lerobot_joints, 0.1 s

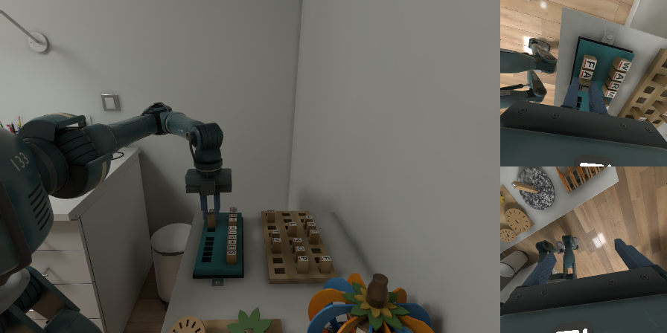R joints 163 57 -135 95 -55 108 -152, 373 -361 290, 0 0 -100, 0 -100 0, 110. L joints 122 86 -118 129 -86 91 -31, 325 344 43, 2 -1 -100, 96 26 1, 19. Torso joints 264. Base. Camera 564 -266 432, -20 91 -36, 97 22 1
{"right_j1.pos": 162.9, "right_j2.pos": 56.7, "right_j3.pos": -135.3, "right_j4.pos": 94.6, "right_j5.pos": -54.6, "right_j6.pos": 108.0, "right_j7.pos": -151.6, "right_grip.pos": 100, "left_j1.pos": 122.4, "left_j2.pos": 85.7, "left_j3.pos": -117.7, "left_j4.pos": 129.5, "left_j5.pos": -85.6, "left_j6.pos": 91.0, "left_j7.pos": -31.5, "left_grip.pos": 17, "t1.pos": 264.4, "forward.pos": 0.0, "left.pos": 0.0, "turn_left.pos": 0.0}

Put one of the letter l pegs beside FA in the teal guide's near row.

{"right_j1.pos": 162.9, "right_j2.pos": 56.7, "right_j3.pos": -135.3, "right_j4.pos": 94.6, "right_j5.pos": -54.6, "right_j6.pos": 108.0, "right_j7.pos": -151.6, "right_grip.pos": 100, "left_j1.pos": 121.6, "left_j2.pos": 85.7, "left_j3.pos": -118.1, "left_j4.pos": 129.5, "left_j5.pos": -86.2, "left_j6.pos": 90.2, "left_j7.pos": -31.5, "left_grip.pos": 9, "t1.pos": 264.3, "forward.pos": 0.0, "left.pos": 0.0, "turn_left.pos": 0.0}
